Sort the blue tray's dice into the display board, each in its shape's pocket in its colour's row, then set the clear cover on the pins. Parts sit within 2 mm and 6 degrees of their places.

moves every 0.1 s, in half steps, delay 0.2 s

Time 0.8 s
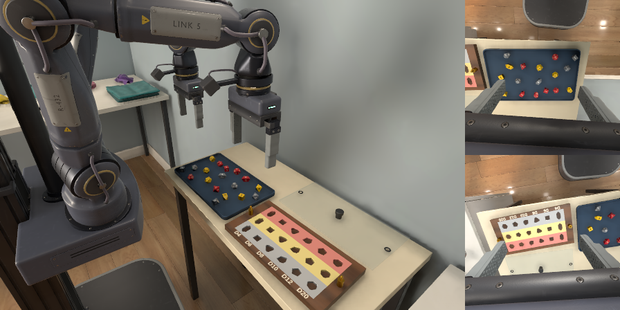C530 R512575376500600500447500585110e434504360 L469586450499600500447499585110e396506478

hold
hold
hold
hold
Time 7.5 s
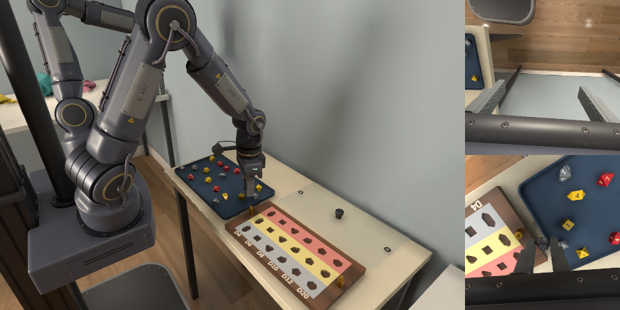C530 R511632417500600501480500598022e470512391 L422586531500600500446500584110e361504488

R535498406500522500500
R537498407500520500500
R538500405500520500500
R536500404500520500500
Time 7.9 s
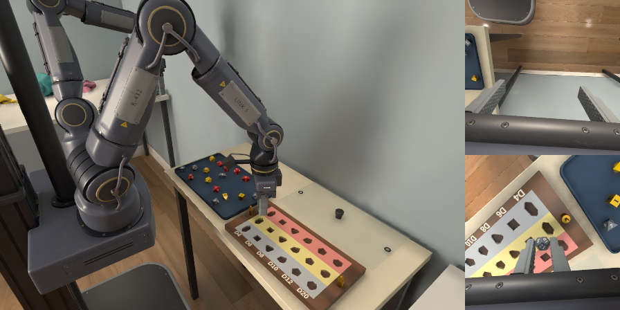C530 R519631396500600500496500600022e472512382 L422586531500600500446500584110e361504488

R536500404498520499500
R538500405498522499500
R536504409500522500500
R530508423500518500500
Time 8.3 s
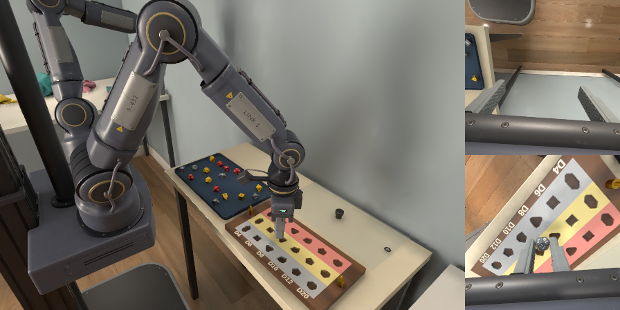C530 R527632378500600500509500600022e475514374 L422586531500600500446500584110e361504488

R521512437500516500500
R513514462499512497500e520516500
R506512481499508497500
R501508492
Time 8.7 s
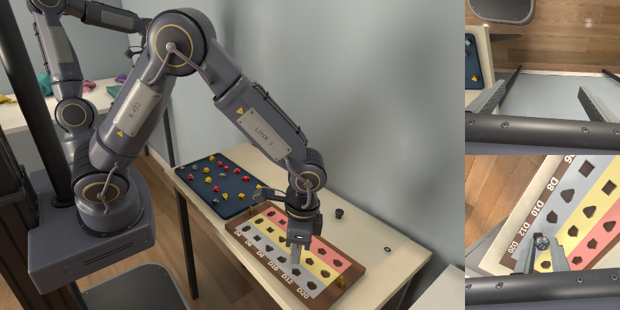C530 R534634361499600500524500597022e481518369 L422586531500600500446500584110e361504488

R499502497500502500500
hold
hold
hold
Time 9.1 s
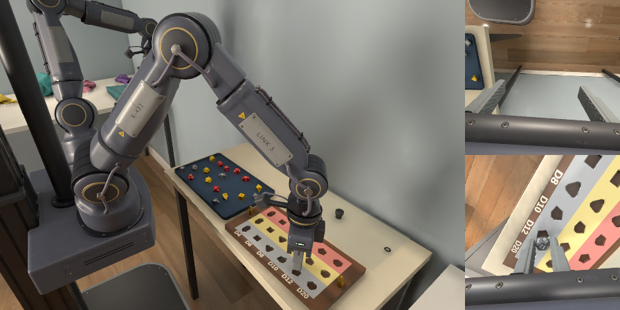C530 R535636359500600500528500596022e482519370 L422586531500600500446500584110e361504488

hold
R497498501
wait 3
R501510498
R503522497
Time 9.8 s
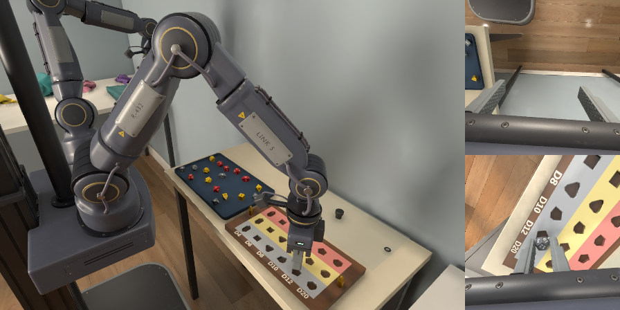C530 R535636359500600500528500596022e482519370 L422586531500600500446500584110e361504488

R503530499
R500528500
R498518499
R498508499500500500510
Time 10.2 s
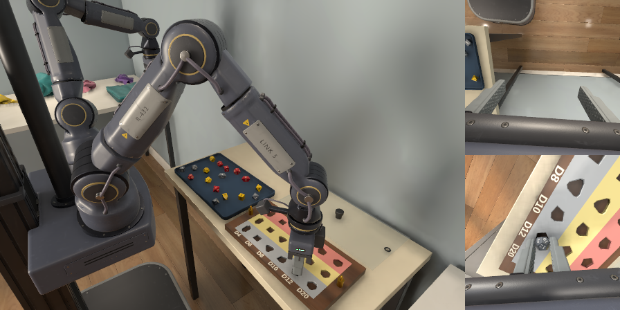C530 R536641359500600500528500596022e485522370 L422586531500600500446500584110e361504488

R498502499500500500508
hold
hold
R497496501
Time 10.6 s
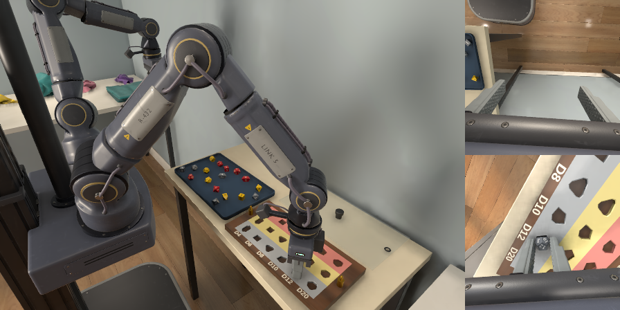C530 R535643359500600500528500596030e487524370 L422586531500600500446500584110e361504488

R497484501
R497470501
R496458505500502500500
R492454512500504500493
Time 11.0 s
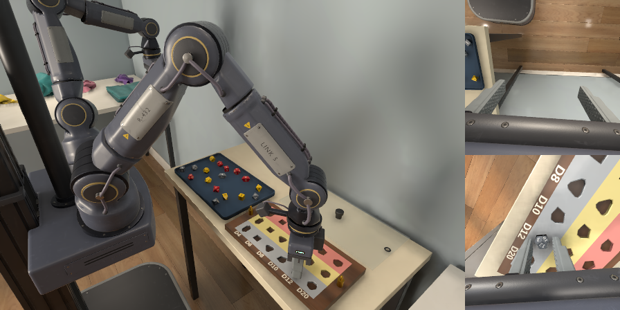C530 R535641359500600500528500596030e486523370 L422586531500600500446500584110e361504488

R485468535500506500500
R474488558500508500500
R464498580500508500500
R458500595500508500500
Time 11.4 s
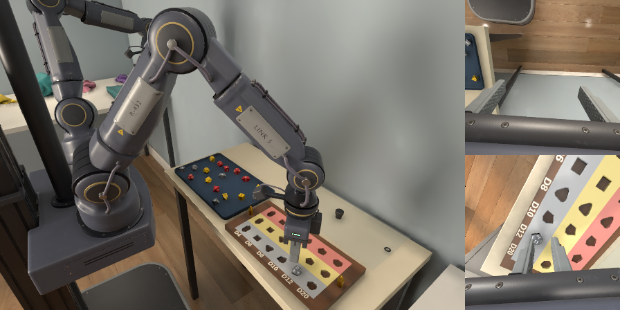C530 R534633362500600500530500595025e481518372 L422586531500600500446500584110e361504488

R455500600500508500500
R457500601500510500500
R456498603500510500500
R456498603500508500500
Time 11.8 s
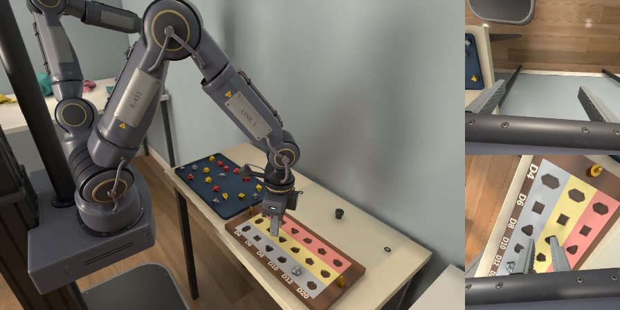C530 R524633384500600500537500593023e476514380 L422586531500600500446500584110e361504488

R456498599502508501500
R455500600502508501500
R457502601502508501500
R459504598500508500500
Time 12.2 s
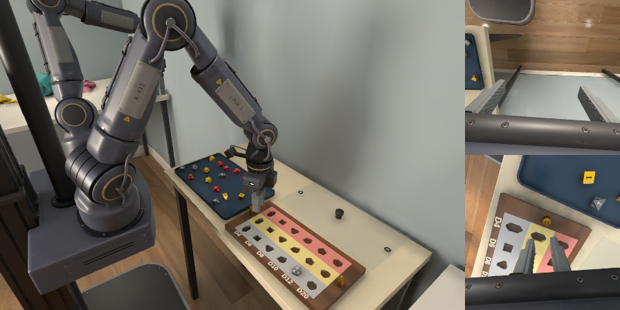C530 R515633407500600500543500590023e471512391 L422586531500600500446500584110e361504488

R463510584500508500500
R471514566503508499500
R482516540503506499500
R491514520
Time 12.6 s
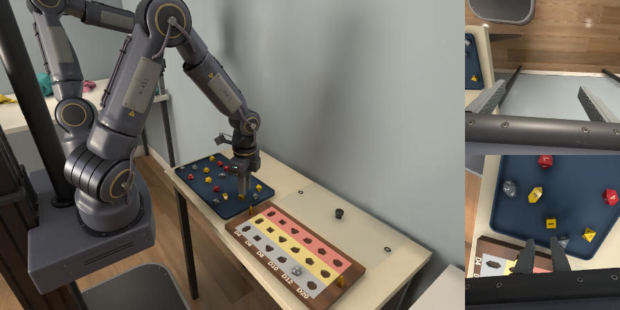C530 R506635427500600499549501587023e466513404 L422586531500600500446500584110e361504488

R494508508
R497502501
hold
hold
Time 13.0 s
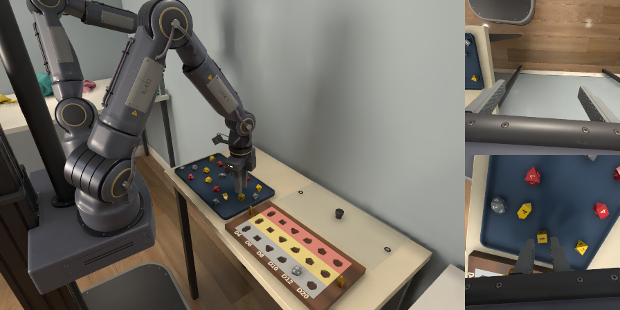C530 R504638431501600500550500586023e465515409 L422586531500600500446500584110e361504488

hold
hold
R502498496
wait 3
R499520497500502500500
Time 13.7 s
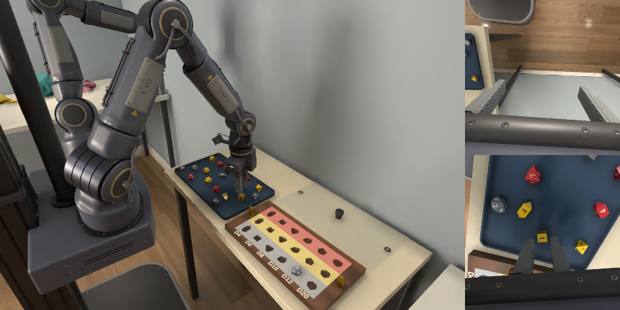C530 R505638431500600500550500586023e465515409 L422586531500600500446500584110e361504488

R499538497
R499534497
R498520499
R498508499
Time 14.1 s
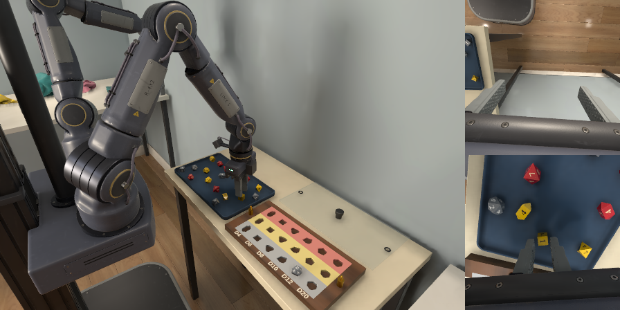C530 R505642431500600500551500586023e468517411 L422586531500600500446500584110e361504488

hold
hold
R499498497500500500477
hold
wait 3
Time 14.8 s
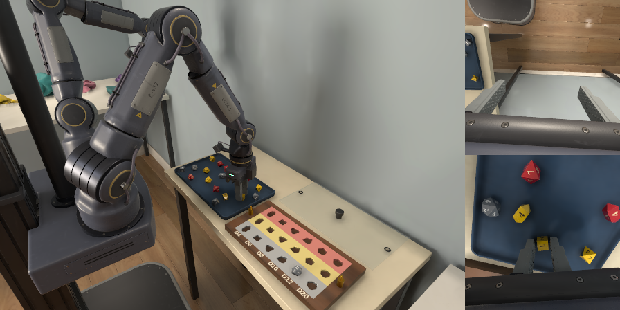C530 R505645431500600500551500586023e469519412 L422586531500600500446500584110e361504488

hold
R500492500
R500480500
R500464496500502500500
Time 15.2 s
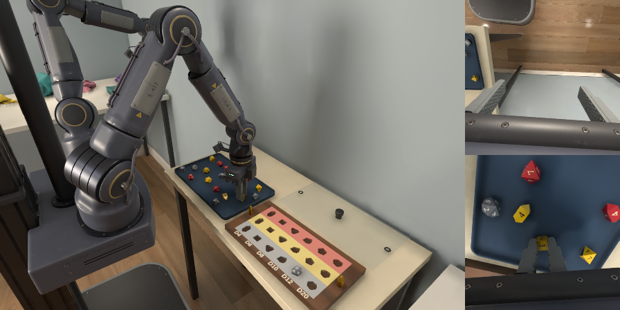C530 R505645431500600500551500586015e469519412 L422586531500600500446500584110e361504488

R502454490500506500500
R509452475500510500500
R521456453500516500500
R534470428500520500500
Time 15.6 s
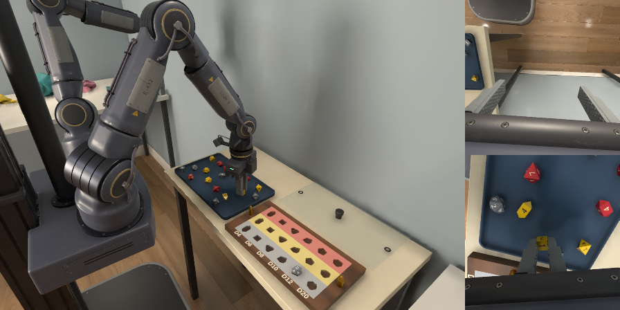C530 R505638430500600500553500585015e466515409 L422586531500600500446500584110e361504488

R542486411500522500500
R546498402500522500500
R547502399500522500500
R543506408500522500500
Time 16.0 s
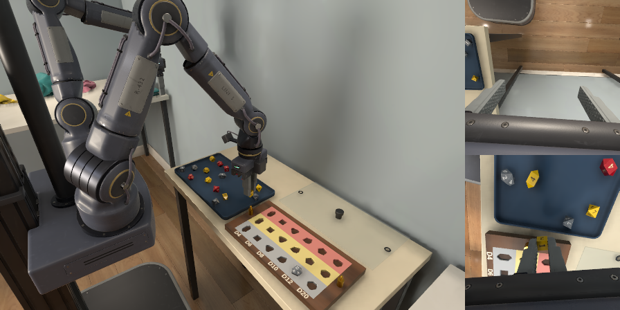C530 R512631416500600500564500577015e466511399 L422586531500600500446500584110e361504488

R537510422500520500500
R524514445498514499500
R515516467498510499500
R507510485501506498500
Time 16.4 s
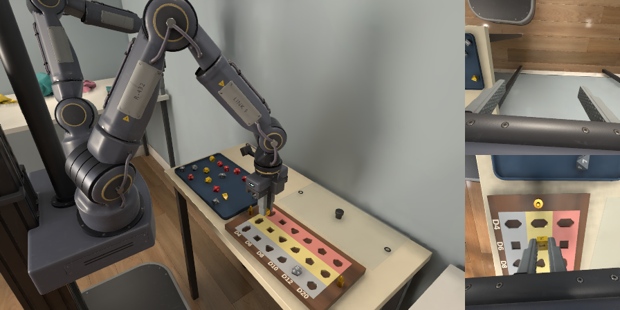C530 R522633397500600500575500566015e473513392 L422586531500600500446500584110e361504488

hold
hold
hold
hold
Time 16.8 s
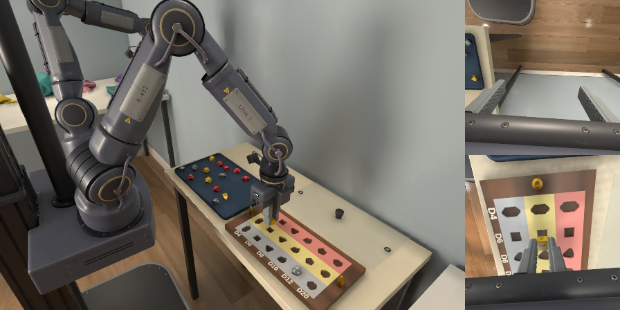C530 R524635392500600500579500562015e475515391 L422586531500600500446500584110e361504488

hold
hold
R497500501
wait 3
R501510498
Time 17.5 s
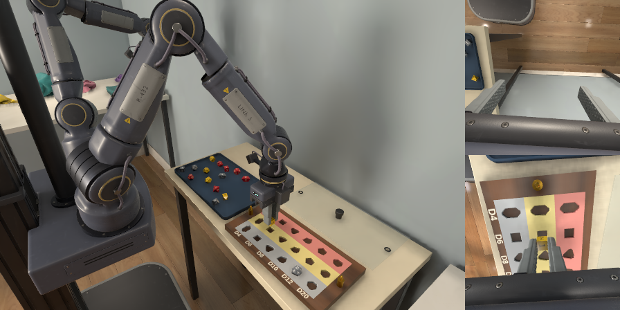C530 R524636393500600500579500562015e475515391 L422586531500600500446500584110e361504488

R501522498
R501530498
R499528497500502500500
R498518499
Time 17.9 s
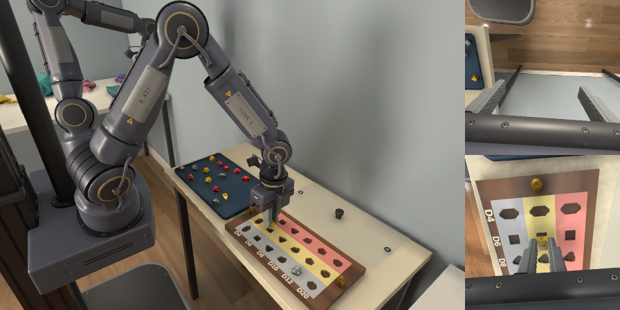C530 R524639393500600500579500562015e477516391 L422586531500600500446500584110e361504488

R498508499500500500510
R498502499500500500508
hold
hold
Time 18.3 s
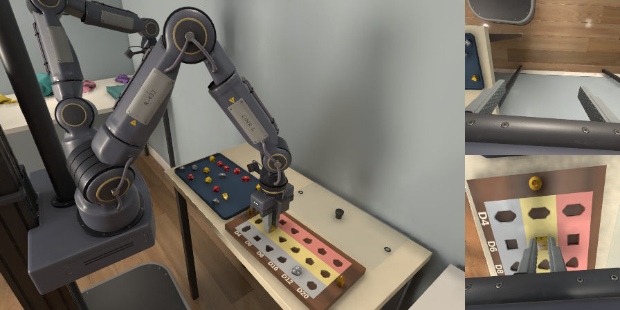C530 R524643393500600500579500561015e480519393 L422586531500600500446500584110e361504488

hold
hold
R498496499
R498484499
R498470499500498500500
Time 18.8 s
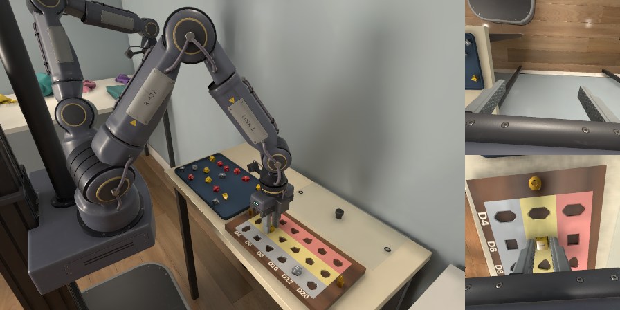C530 R524643393500600500579500561023e480519393 L422586531500600500446500584110e361504488

R498460504500496500500
R499456513500492500505
R497470536500486500500
R494490557500480500500
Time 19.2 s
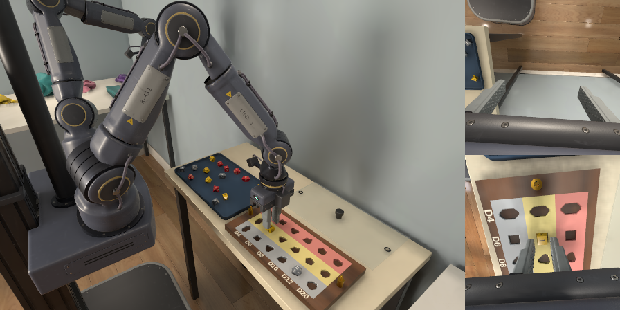C530 R524638393500600500579500562023e476516392 L422586531500600500446500584110e361504488

R491500579500478500500
R490500592500478500500
R491498599500478500500
R490500601500480500500
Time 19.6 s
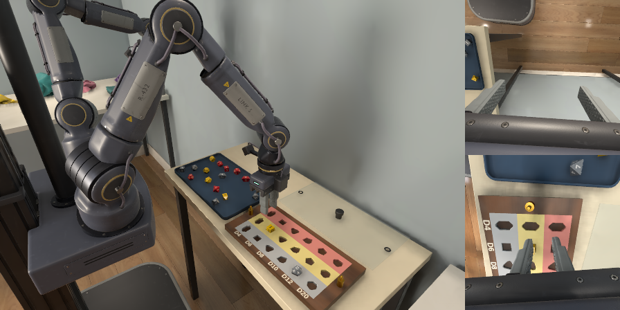C530 R523634405500600500569500572028e473515396 L422586531500600500446500584110e361504488

R489502598500480500500
R490504596501478498500
R491510584501480498500
R493514565502482501500
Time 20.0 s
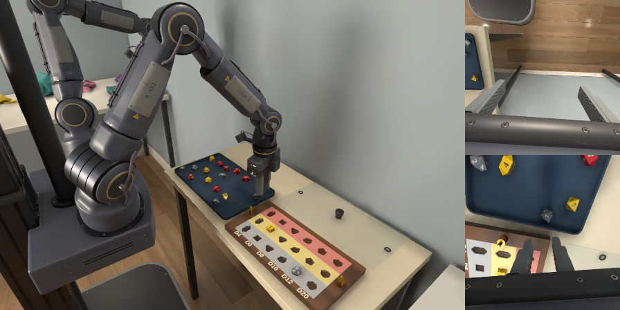C530 R521634427500600499557501582028e472517407 L422586531500600500446500584110e361504488

R496516538502486501500
R498514519500490500500
R499508506
R499502502
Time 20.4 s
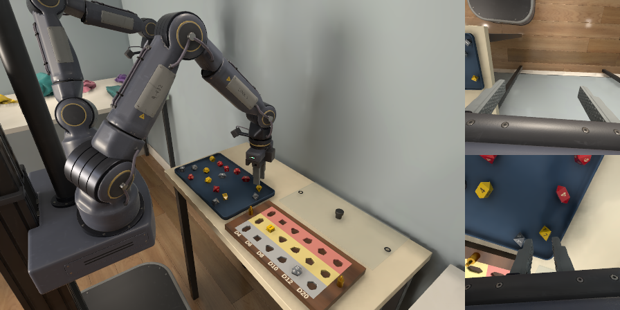C530 R519636441500600500546500589028e472522414 L422586531500600500446500584110e361504488

hold
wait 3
R500498496
hold
hold
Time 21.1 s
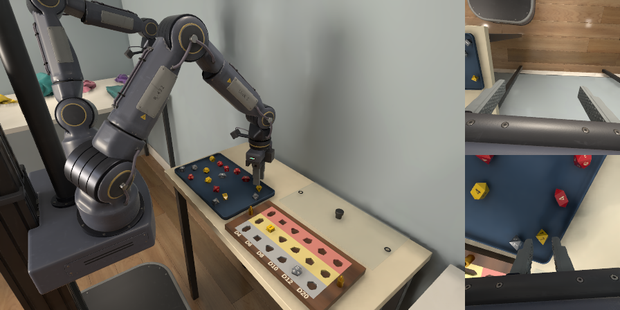C530 R519638443500600499544501590028e472523415 L422586531500600500446500584110e361504488

hold
R497510501
R495522502500498500500
R496528500
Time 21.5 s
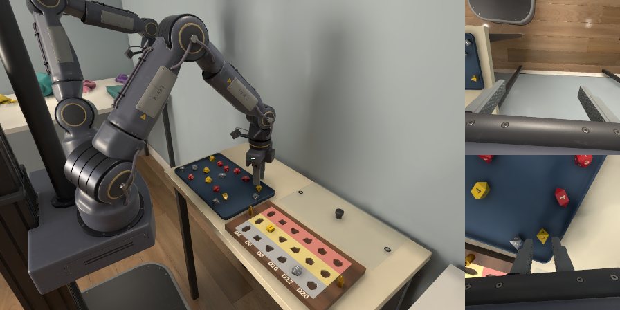C530 R519638442500600499544501590028e472522415 L422586531500600500446500584110e361504488

R499526497
R499518497
R498508499
R498502499
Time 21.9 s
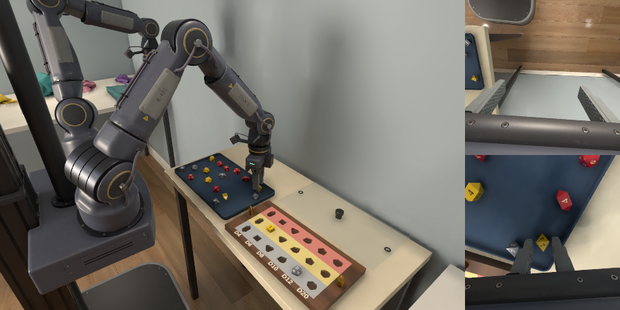C530 R519643443500600499543501590028e474525417 L422586531500600500446500584110e361504488

hold
R500500500502500501472
hold
R499498497
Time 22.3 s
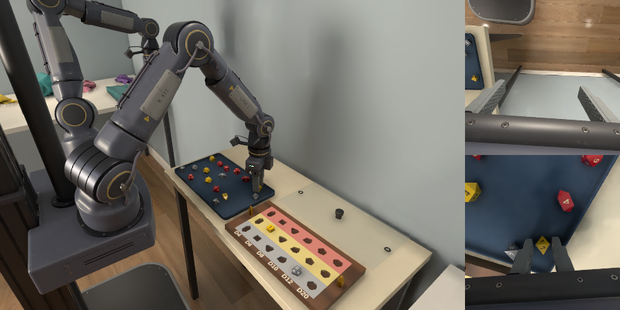C530 R519645443500600499543501590028e475526418 L422586531500600500446500584110e361504488

hold
R499496497
R500484500
R501470498
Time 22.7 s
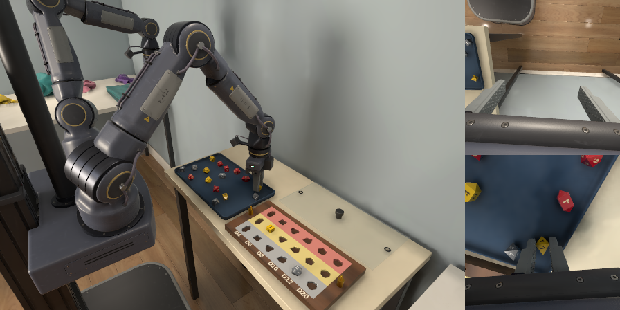C530 R519645443500600500543500590020e475526417 L422586531500600500446500584110e361504488

R501458494501506498500
R500452485500512500500
R505454465500518500500
R508464442500524500500
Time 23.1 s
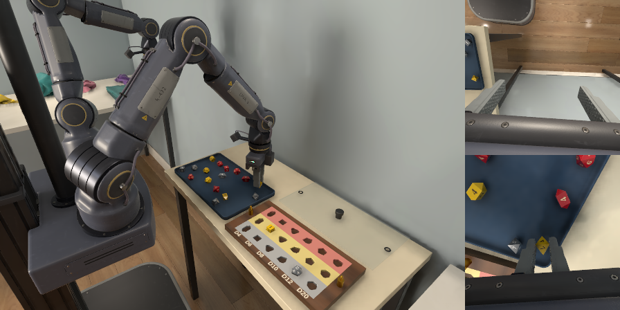C530 R519639442500600500544500590020e473523415 L422586531500600500446500584110e361504488

R513480422500528500500
R517492409500530500500
R518498401500530500500
R518498401498530499500e509494469
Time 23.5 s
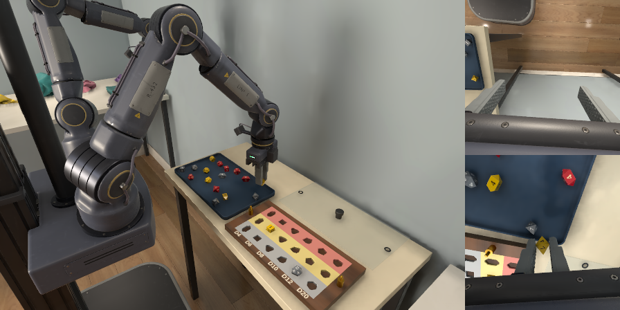C530 R521632431500600500559500581020e471517408 L421586531500600500446500584110e361504488

R518498401498530499500e509496471
R516500404500528500500
R516502400500528500500
R516504406500528500500
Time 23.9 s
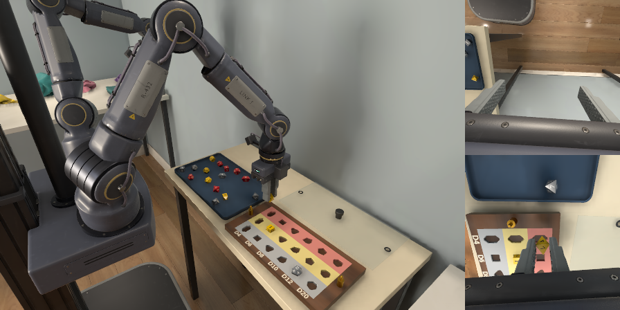C530 R525631413500600500574500567020e473515400 L422586531500600500446500584110e361504488

R514508421500526500500
R512512438500524500500
R508514458498518499500
R503514477498512499500
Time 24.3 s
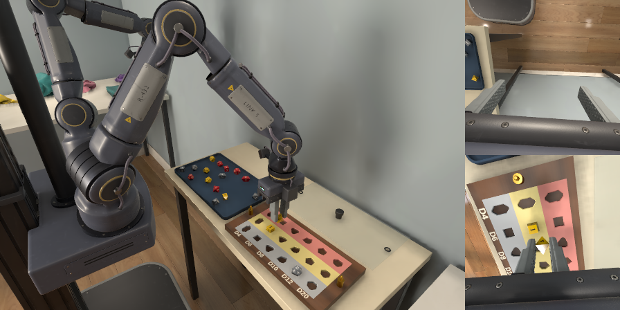C530 R529633391500600500588500548020e476516392 L422586531500600500446500584110e361504488

R500508491
R499502497500502500500
R498498499
hold
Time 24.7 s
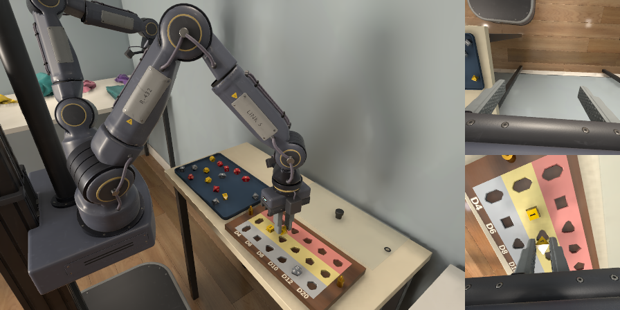C530 R531636384500600500592500539020e479518391 L422586531500600500446500584110e361504488

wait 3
R497500501
hold
hold
R498498499
hold
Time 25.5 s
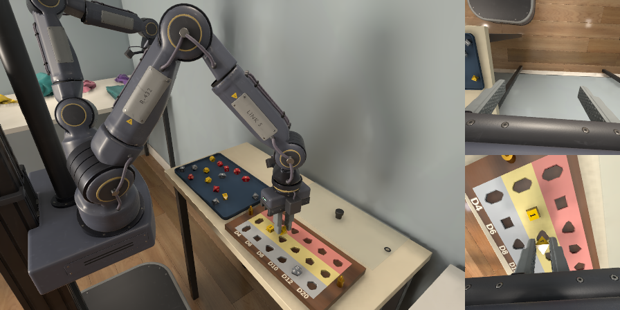C530 R530636385500600500592500539020e479518391 L422586531500600500446500584110e361504488

R498504499
R498516499500498500500
R499526497
R501528498
R500522500
R498512499
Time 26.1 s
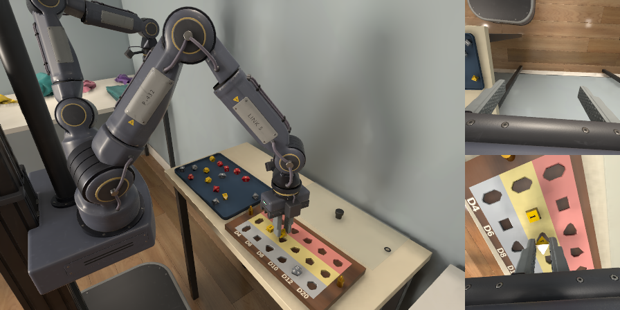C530 R530639384500600499592500540020e481520392 L422586531500600500446500584110e361504488

R498504499501500498510
R498502499500500500508
hold
hold
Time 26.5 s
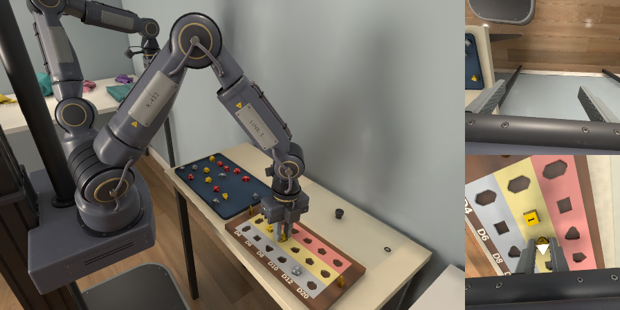C530 R530642384500600500592500540020e483521392 L422586531500600500446500584110e361504488

R498490499
R498476499
R497464503500496500500
R497456507501490498500
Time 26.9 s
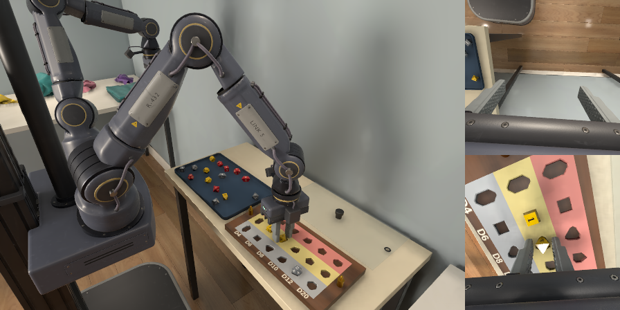C530 R530643384500600499592500540028e483521392 L422586531500600500446500584110e361504488

R493464521500484500500
R486480542500474500500
R478494565500468500500
R471498584500466500500
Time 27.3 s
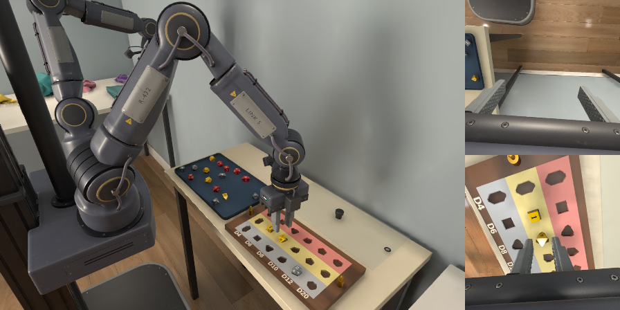C530 R530634387500600500589500546028e478517391 L422586531500600500446500584110e361504488

R469500594500464500500
R469500594500466500500
R467502593500466500500
R467502593502466501500
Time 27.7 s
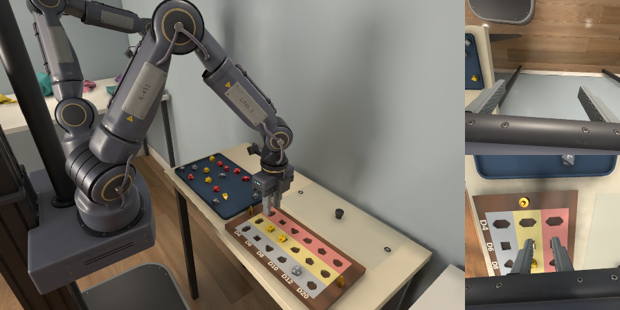C530 R525633401500600500577500564028e474515397 L422586531500600500446500584110e361504488

R471506585502468501500
R477512571500470500500
R484516550500476500500
R490516528502482501500
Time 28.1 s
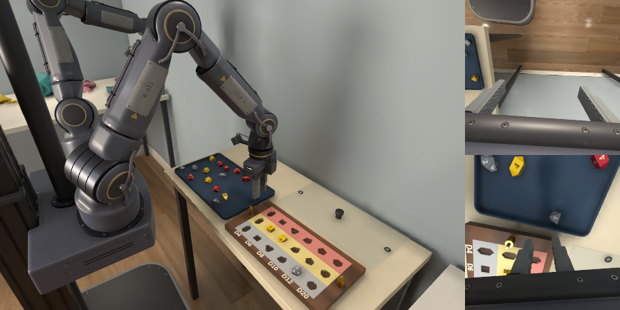C530 R517634424500600500555500584028e470516405 L422586531500600500446500584110e361504488

R495510511502488501500
R497504501
hold
hold
